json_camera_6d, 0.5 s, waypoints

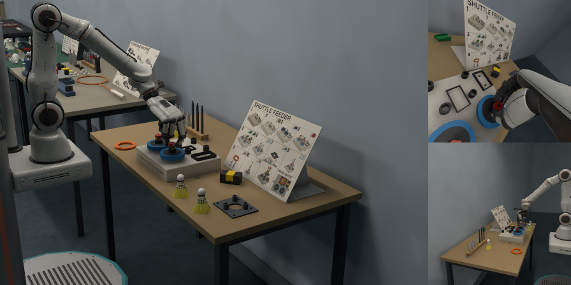R -169 0 2158, 0 93 36, 84 20 -51, 21, tips 21 45 176, 34 87 177, 8 88 177, -14 57 84, -30 58 76. Base. Camera 875, 0 -94 -35
{"arm": {"position": [-0.169, 0.000, 2.158], "rotation": [0.550, -0.296, 0.781, 0.835, 0.197, -0.513], "gripper": 0.021, "thumb": [0.021, 0.045, 0.176], "index": [0.034, 0.087, 0.177], "middle": [0.008, 0.088, 0.177], "ring": [-0.014, 0.057, 0.084], "little": [-0.030, 0.058, 0.076]}, "base": [0.000, 0.000, 0.000]}

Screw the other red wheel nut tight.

{"arm": {"position": [-0.168, 0.001, 2.157], "rotation": [1.000, -0.009, 0.028, 0.029, 0.352, -0.936], "gripper": 0.006, "thumb": [0.022, 0.062, 0.171], "index": [0.032, 0.080, 0.175], "middle": [0.009, 0.080, 0.174], "ring": [-0.014, 0.060, 0.080], "little": [-0.030, 0.059, 0.073]}, "base": [0.000, 0.000, 0.000]}
